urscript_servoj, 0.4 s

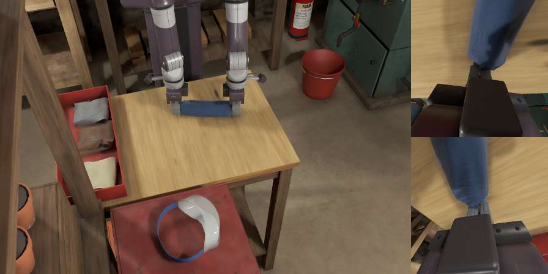R joints -14 71 2 96 -1 11 -61, 445 -95 813, -1 -1 -100, 97 -24 0, 8. L joints -10 76 0 83 -1 20 -93, 501 112 812, 1 1 -100, -97 24 -1, 7. Torso joints 812. Base. Camera 1555 -219 1874, -66 14 -74, 23 97 -3
servoj([-0.2436, 1.2447, 0.0372, 1.6802, -0.0218, 0.1843, -1.0628]) # right
rq_move(234) # right
servoj([-0.1783, 1.3224, 0.0069, 1.4532, -0.0220, 0.3506, -1.6192]) # left
rq_move(237) # left
set_torso([0.812])
set_base([0.000, 0.000, 0.0000])

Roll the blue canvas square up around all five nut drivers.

servoj([-0.2448, 1.2255, 0.0361, 1.6924, -0.0163, 0.1923, -1.0675]) # right
rq_move(233) # right
servoj([-0.1796, 1.3013, 0.0073, 1.4686, -0.0215, 0.3564, -1.6182]) # left
rq_move(239) # left
set_base([0.000, 0.000, -0.0002])
